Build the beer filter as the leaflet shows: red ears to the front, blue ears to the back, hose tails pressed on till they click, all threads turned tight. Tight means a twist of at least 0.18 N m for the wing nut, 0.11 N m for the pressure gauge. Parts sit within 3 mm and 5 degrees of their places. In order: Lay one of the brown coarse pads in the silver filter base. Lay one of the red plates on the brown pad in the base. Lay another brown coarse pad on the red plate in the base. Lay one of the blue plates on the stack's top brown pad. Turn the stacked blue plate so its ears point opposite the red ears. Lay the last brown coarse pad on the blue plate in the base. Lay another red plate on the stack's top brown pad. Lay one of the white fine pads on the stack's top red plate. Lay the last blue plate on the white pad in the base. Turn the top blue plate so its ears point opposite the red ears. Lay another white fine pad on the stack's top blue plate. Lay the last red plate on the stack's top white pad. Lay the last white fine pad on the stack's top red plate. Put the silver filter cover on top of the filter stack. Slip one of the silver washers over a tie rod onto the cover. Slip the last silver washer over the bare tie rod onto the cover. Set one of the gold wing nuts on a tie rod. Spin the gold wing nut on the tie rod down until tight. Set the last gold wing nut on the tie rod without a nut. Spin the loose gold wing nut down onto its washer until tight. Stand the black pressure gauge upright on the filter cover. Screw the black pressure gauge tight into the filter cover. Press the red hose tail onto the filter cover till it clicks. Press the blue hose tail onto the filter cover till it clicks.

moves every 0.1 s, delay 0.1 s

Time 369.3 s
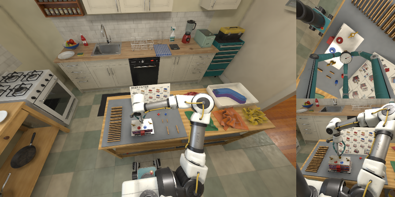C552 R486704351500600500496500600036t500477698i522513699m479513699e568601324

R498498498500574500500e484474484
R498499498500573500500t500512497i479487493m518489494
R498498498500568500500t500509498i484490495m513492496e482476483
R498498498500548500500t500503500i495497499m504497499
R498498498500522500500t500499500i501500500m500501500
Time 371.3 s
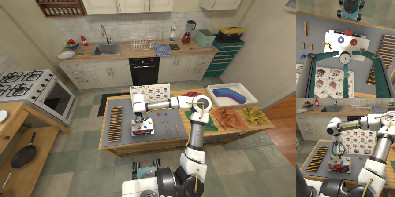C552 R486704351500600500400500503052t500468699i528516700m472516699e574615331

R499499499501426500500e506519507
R499499498501427500500
R499500499501428500500e505518506
R499499499500427500500
R499499499500426500500e504517505
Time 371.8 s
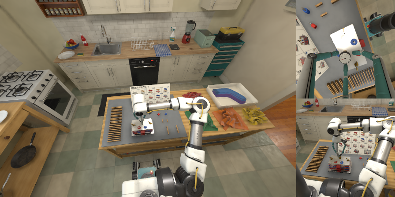C552 R486705351500600500442500419052t500468699i528516700m472516699e575622334

R499499499500426500500
R499499499500426500500e504515504
R499499498501426500500
R499499499501425500500
R499499498501426500500e503516504
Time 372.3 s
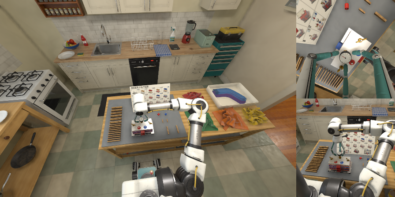C552 R486705351500600500536500407052t500468699i528516700m472516699e576628336

R499499499500429500500t500503500i497498500m502499500
R499499499500437500500t500505500i495497500m504498500
R499499499500447500500e501509502
R499499499500464500500t500505500i495497500m504498500
Rt500504500i499500499m504498500
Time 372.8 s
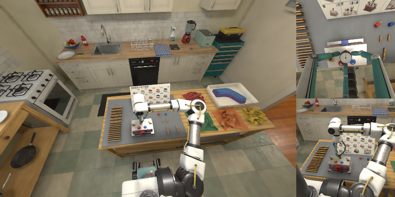C552 R486704351500600499592500461042t500473699i524514700m476514699e576632337

Rm504498500
R499499498t500504499i494496498m504497499
Rt500508497i486491496m509494497
Rt500511496i483489495m513492495
Rt500511497m512494496
hold
R499499498501503500500t500513496i481489494m515493495
R499499498501515500500t500515496i479488493m517491494
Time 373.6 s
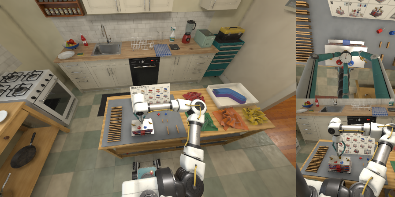C552 R486704351500600499595500468036t500475699i522513699m480512698e576632336

R499499498500530500500i478487493m518491494
R499499499500546500500
R499499499500558500500e501490497
R499499498500565500500
R499499498500568500500e500486496
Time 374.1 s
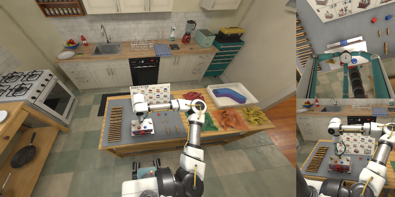C552 R486705351500600500569500427035t500476698i522513699m480512698e576630336

R499499498500568500500
R499499498500568500500e501485495
R500499498500568500500
R500499498500568500500
R500499498499569500500e499486495
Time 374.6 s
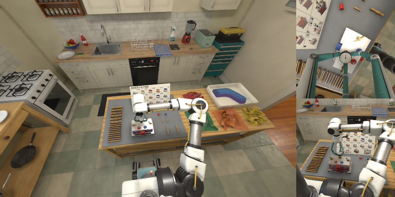C552 R486705351500600500485500401035t500475699i521512699m480511698e576624334

R499499498499569500500
R499499497500570500500
R499499497500570500500e498484494
R499499497500570500500
R499499497500570500500i481488493m520493494e497482493
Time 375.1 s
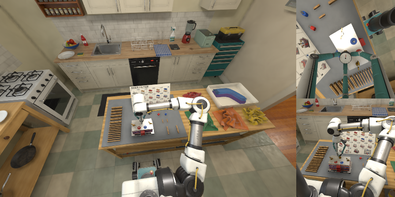C552 R486705351500600500412500452035t500475699i521513699m479511698e574618332

R499499497500569500500
R499499497500569500500e495481492
R499499497500569500500
R499499497500570500500e494480491
R498499497500570500500i481486493
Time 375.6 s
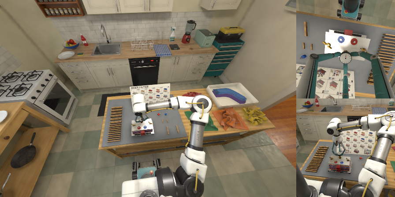C552 R486705351500600500409500541035t500476699i521513699m479512699e572611329

R498499497500570500500e492479490
R498499497500569501500
R498499497500568501500e491479489
R498499497500568500500
R498499498499568500500e487478488
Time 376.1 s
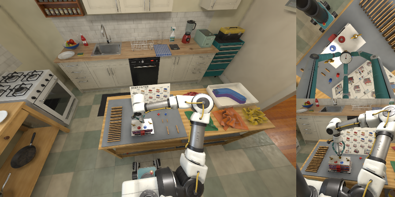C552 R486705351500600500478500597035t500477698i521513699m480513699e569603325

R497499498500569500500
R497499498500568500500i478488493m518488494
R498499498500564500500i475493493m515483494e486479486
R498499499500556500500i474495493m513480494
R499499499500539500500i474497493m512478494
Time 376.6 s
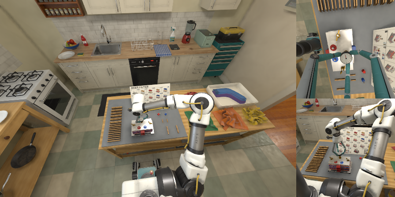C552 R486705351500600500561500579035t500477698i524506699m484520698e563594320

Ri474502493m510474493
Ri474506493m507470493
R501499496500504500500i475508494m506469493
hold
hold
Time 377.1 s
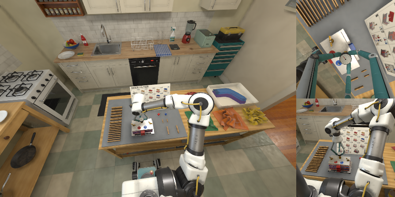C552 R486705351500600500579500561034t500477698i521505698m485522698e562592318

hold
Rt500511497i485499496m509481495
Rt500504499i494502499m502493499
Rt500499500i500501500m499500500
Ri500501500m498500500
Rt500498500i500501500m497500500
Rt500497500i500502500m497500500
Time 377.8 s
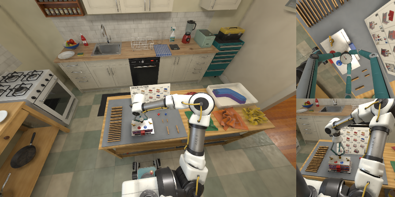C552 R486705351500600500580500560039t500476698i525505699m484523698e562592318

R500500499t500494500i503506499m494501500
Rt500492501i505510500m490498501
Ri505512500m491496501
Rt500496501i502507501m493495501
Ri500502500
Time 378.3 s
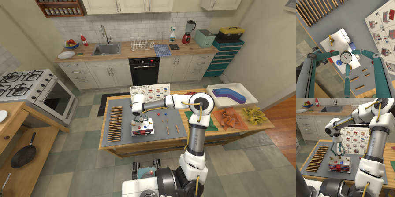C552 R486705351500600500580500560055t500467699i531517699m473520699e562592319

R499496499i499499500m498498500
R499493499500499500500i499499500
R500486500500497500500m499499500
R502480501500493500500t500503500i498499500m502498500
R508478506500482500500t500508500i494497500m507495500e516502499
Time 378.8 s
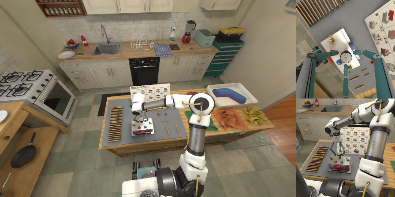C552 R486703351500600500579500561055t500466700i530517699m471517699e563592318

R515480511500470500500t500512500i490495500m510494500
R523487518500456500500t500512500i490495500m510494500
R528495522500446500500t500505500i491495500m504498500e535527512
R531502524500441500500t500504500i497498500m504498500e536531513
R532507525501439500500m501499500e534532512
